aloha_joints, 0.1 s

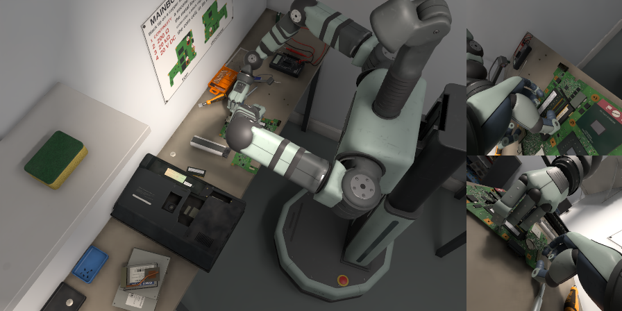R joints 99 26 7 78 -50 -26 -82, 504 -146 758, 5 34 -94, 16 93 34, 6, tips 14 26 90, 15 53 92, 5 37 63, -9 34 56. L joints 103 -5 42 88 3 -10 -84, 415 -125 759, 4 -1 -100, 10 100 0, 21, tips 14 -16 91, 14 -63 92, 5 -36 62, -8 -34 55. Torso joints 673. Base. Camera 181 649 1971, 20 -45 -87, -94 -34 -4
[1.792, -0.091, 0.727, 1.541, 0.050, -0.175, -1.465, 0.26, 0.014, -0.016, 0.091, 0.014, -0.063, 0.092, 0.005, -0.036, 0.062, -0.008, -0.034, 0.055, 1.725, 0.450, 0.126, 1.356, -0.881, -0.461, -1.435, 0.07, 0.014, 0.026, 0.090, 0.015, 0.053, 0.092, 0.005, 0.037, 0.063, -0.009, 0.034, 0.056, 0.673, 0.000, 0.000, 0.000]

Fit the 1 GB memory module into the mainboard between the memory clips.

[1.823, -0.084, 0.738, 1.560, 0.056, -0.185, -1.451, 0.26, 0.013, -0.016, 0.091, 0.014, -0.063, 0.092, 0.005, -0.037, 0.061, -0.008, -0.034, 0.055, 1.713, 0.452, 0.129, 1.347, -0.882, -0.464, -1.434, 0.13, 0.014, 0.021, 0.093, 0.015, 0.052, 0.092, 0.005, 0.037, 0.063, -0.009, 0.034, 0.056, 0.672, 0.000, 0.000, 0.000]
